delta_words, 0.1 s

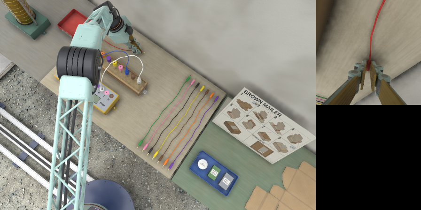R -8 1253 687, 46 88 -7, 15 0 99, 11. Camera 1282, 9 96 26, 100 -9 0

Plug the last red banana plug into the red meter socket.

R up 14 near 1 tipaway 0 close 11
